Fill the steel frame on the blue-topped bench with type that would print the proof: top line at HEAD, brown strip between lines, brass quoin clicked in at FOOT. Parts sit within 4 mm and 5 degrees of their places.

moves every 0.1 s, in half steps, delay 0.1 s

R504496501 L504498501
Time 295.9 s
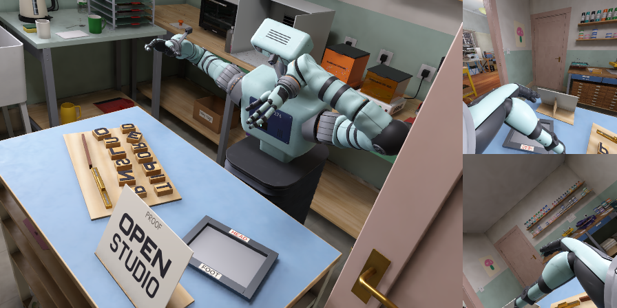C533 R459604552533494406407479469081t513490603i518589604m503590605e484644664 L529608466428569492498510599081t513510603i518411604m503411605e617601450

R503490503e491508496 L503490503e503492503
R505476505500500502500e482518489 L505474505500500502500e512470511
R506458508e475510484 L507456506e520450519
R506448508e472496481 L507446506e517444521
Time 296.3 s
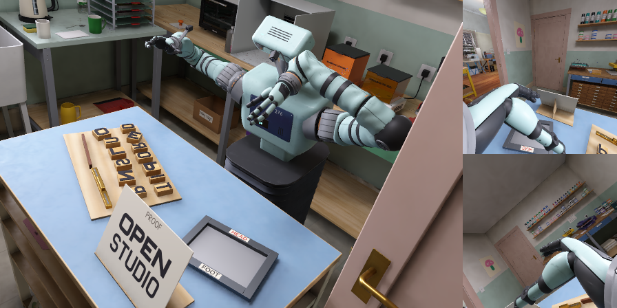C533 R459601552533494406407479469081t513490603i518589604m503590605e482647662 L529604466427568492498510599081t513510603i518411604m503411605e619598452

R505446503500500500500e472488479 L505448503e512448517
R502452499e479480484 L502454499e511452515
R500460498e486476488 L501462496e509456513
R500464498e488478489 L501466496e508460510
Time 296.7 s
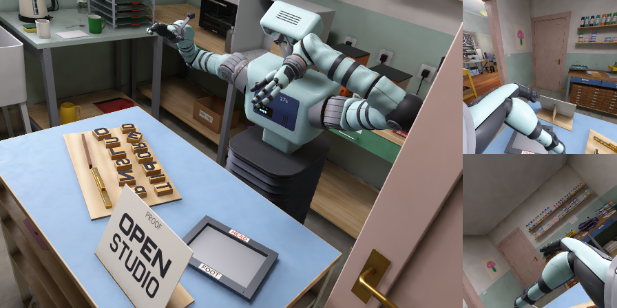C533 R459589553534493406408479469081t513490603i518589604m503590605e476643658 L530593466428568491498510599081t513510603i518411604m503411605e623583457

R500466498e489480487 L500466498e506460510
R499474498e493486486 L500476498e506464508
R499488498e495500486 L500490498500500500500e503480503
Re497502489
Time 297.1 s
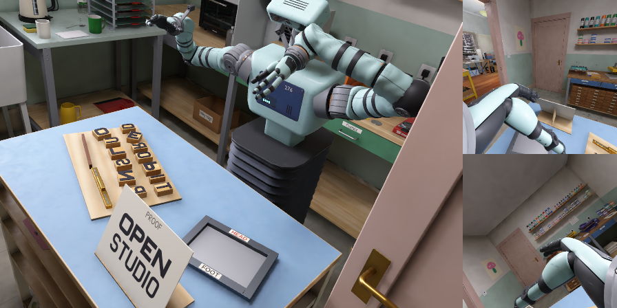C533 R459584552534493406408479469081t513490603i518589604m503590605e475641655 L529588466428568491498510599081t513510603i518411604m503411605e624576458

L500500498
L502496499500500500500
hold
B500500501
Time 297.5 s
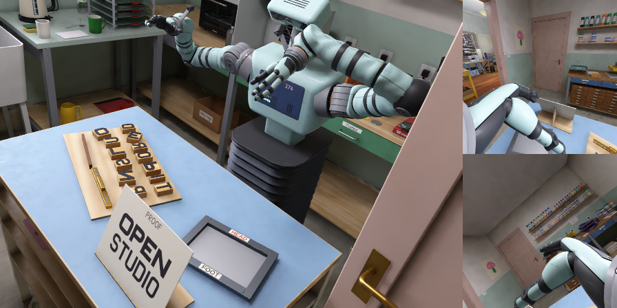C533 R458584552533494406407479469081t513490603i518589604m503590605e474641655 L529588465428569492498510599081t513510603i518411604m503411605e624576458

R505496503500500500500 B501504511
B502511528
B502517543
R511494490502500500500 B503521553
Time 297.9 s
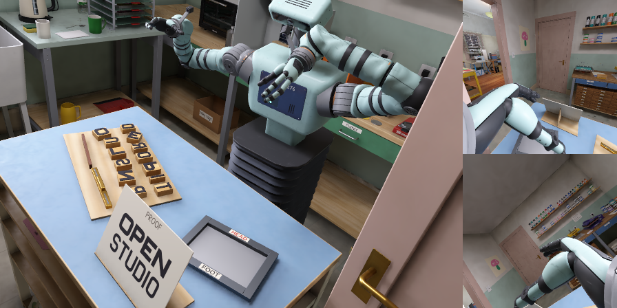C533 R463585540541493409410479462081t513490603i518589604m503590605e471641643 L540588460429569486490510599081t513510603i518411604m503411605e637576459

B504521554
B503518547
B502513533
B501506515
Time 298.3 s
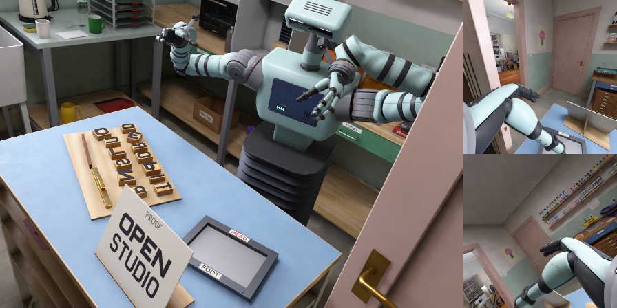C533 R476584517553495415416479449081t513490603i518589604m503590605e468641622 L564589448431569477477510597081t513510603i518411604m503411605e657576462

R493498511
hold
hold
hold
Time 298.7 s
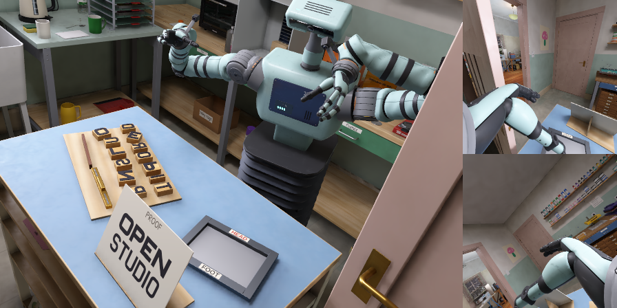C533 R475584518553494416417480449081t513490603i518589604m503590605e468641622 L563588449432569476476510597081t513510603i518411604m503411605e658576463

L507498498
hold
hold
hold
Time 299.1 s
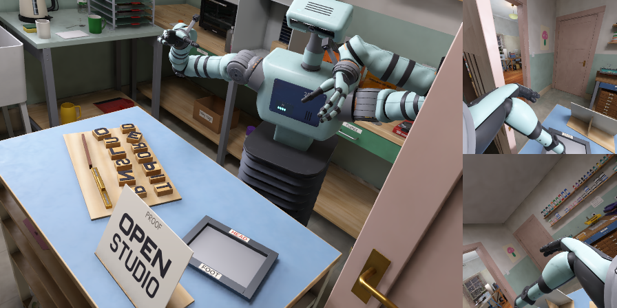C533 R476584517553494416417479449081t513490603i518589604m503590605e468641622 L563588449431569476476510597081t513510603i518411604m503411605e657576463

hold
hold
R498496500499500496500
R485494494499498487500
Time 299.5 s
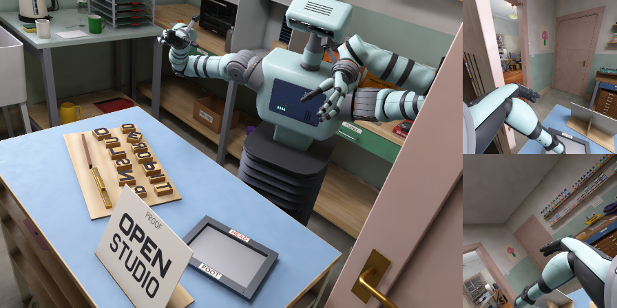C533 R475584517553493416416481449081t513490603i518589604m503590605e468641621 L563588449431569476476510597081t513510603i518411604m503411605e657576463

R466492487500496473500e487508476
R447492481500494459500e483514463
R433494471499490446500e480514456
R421496460502486435500e475512442
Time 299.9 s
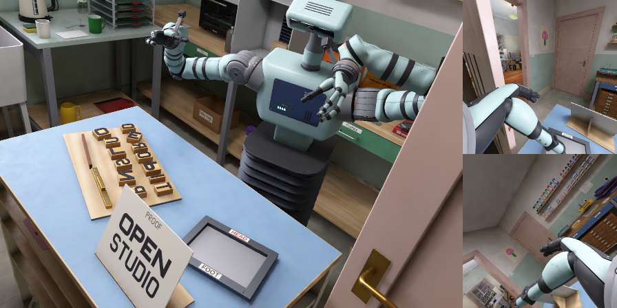C533 R463583513554477419417506444081t513490603i518589604m503590605e464643614 L563588449431569476476510597081t513510603i518411604m503411605e657576463

R416500448503484422500e472510429
R416506434505480413500e471506419
R420518416511474406500e469496408
R431536396520470402500e471490400
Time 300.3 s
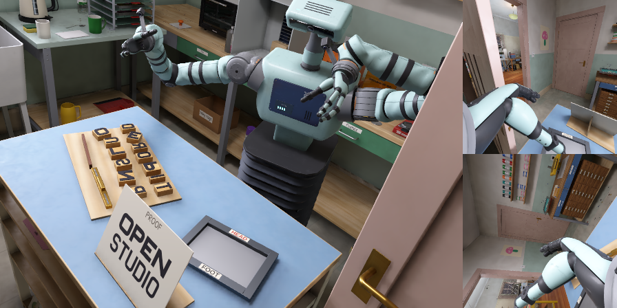C533 R444584498542448426449554433081t513490603i518589604m503590605e458645596 L563588449432569476476510597081t513510603i518411604m503411605e657576463

R452558377533466401500e475482393
R471568367539466411500e483476387
R482562366535474434500e494474377
R491550362530484462500e504470367
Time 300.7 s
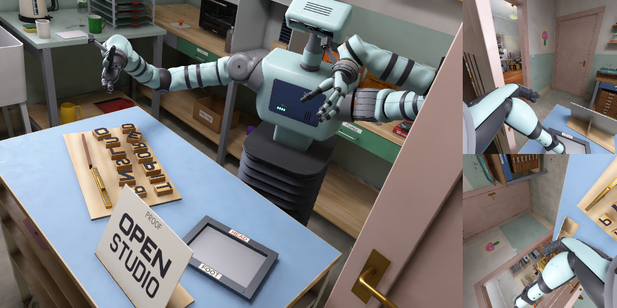C533 R435597473527444422506582443081t513490603i518589604m503590605e454642578 L563588449432569476476510597081t513510603i518411604m503411605e657576463

R510542360529488484500e515458364
R534532362530486497500e527446367
R557520372530486503500e536434373
R569510387531486508500e545426387
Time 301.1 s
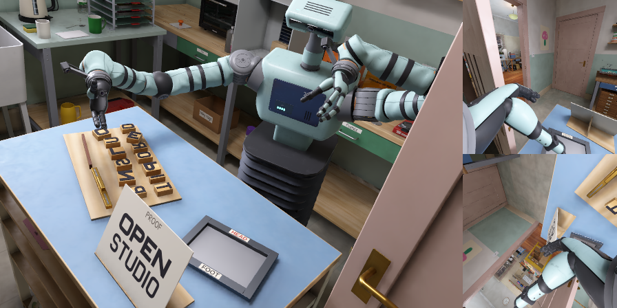C533 R441607438533460414522592466081t513490603i518589604m503590605e460630542 L563588449432569476476510597081t513510603i518411604m503411605e657576463

R574496409528486511500e549418403
R571488429525490515500e551420418
R564482448523492516500e552426433
R554480466521494514500e550432449
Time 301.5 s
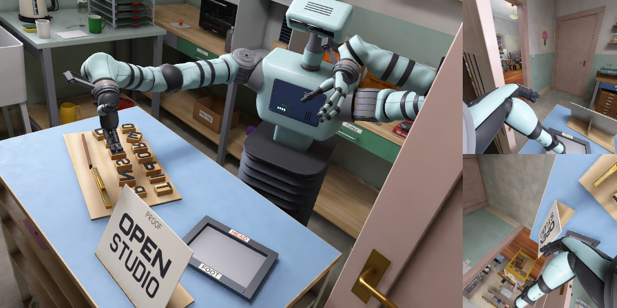C533 R456606421545480413515598486081t513490603i518589604m503590605e470613524 L563588449431569476476510597081t513510603i518411604m503411605e658576463

R542480480516496512500
R532482489510498511500
R519488497507498506500
R510492500
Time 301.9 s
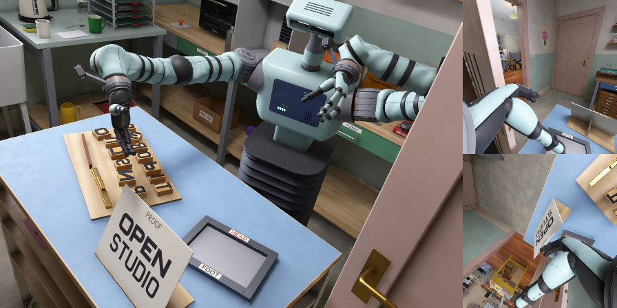C533 R462604417548491413509599495081t513490603i518589604m503590605e476605519 L563588449431569476476510597081t513510603i518411604m503411605e658576463

hold
hold
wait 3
Ri499500500m500492500
Ri497500500m500471494
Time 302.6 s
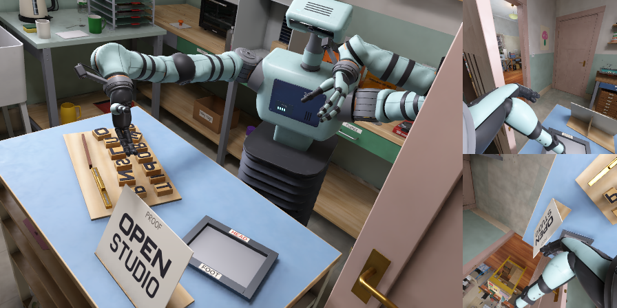C533 R463604417548492413509600496081t513490603i518589604m503588605e477604518 L563588449431569476476510597081t513510603i518411604m503411605e658576463

Ri496500500m501453476
Ri496500500m502457464
Rm502475467
hold
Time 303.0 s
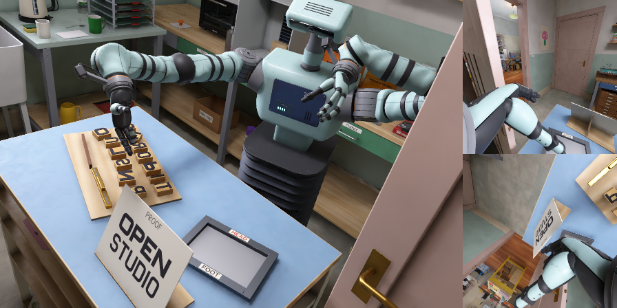C533 R463604417548492413509600496061t513490603i513588604m505538573e477604518 L563588449431569476476510597081t513510603i518411604m503411605e658576463

Rm500498492
Rm500500495
hold
R498500508501504496500
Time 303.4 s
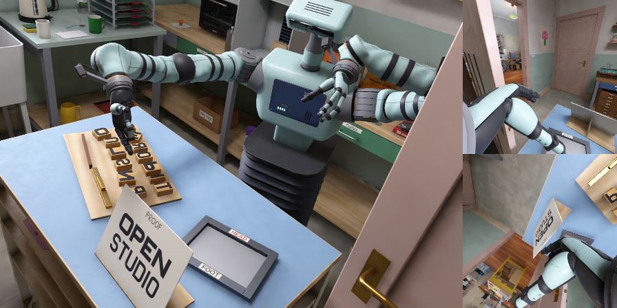C533 R463604417548492413509600496060t513489603i513588604m505537564e477604518 L563588449431569476476510597081t513510603i518411604m503411605e658576463

R486504515505510489500m500500499
R470510521511516480500
R457518531516522469500e482504516
R447526540521528458500e470508530
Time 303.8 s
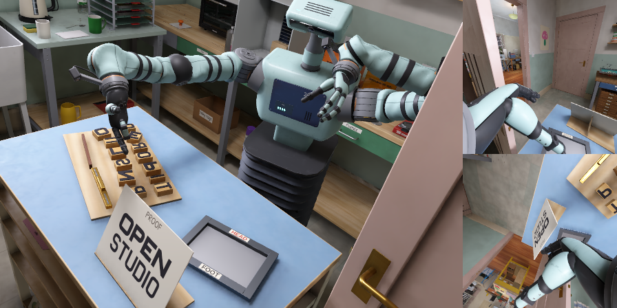C533 R456607420536493407524597501060t513489603i513588604m505537563e473606522 L563588449431569476476510597081t513510603i518411604m503411605e658576463

R438536550528534447500e466510537
R429548563534542438500e460516544
R426558574538546429500e460518552
R426572589545552420500e458518562
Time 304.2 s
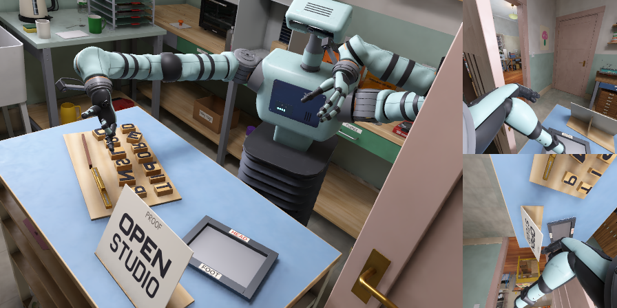C533 R439618433505507400567573509060t513489603i513588604m505537563e463610533 L563588449431569476476510597081t513510603i518411604m503411605e658576463

R429582604551556412500e460516570
R433588619555562402500e462514577
R438592633557566397500e466512586
R445590645558570391500e472506588
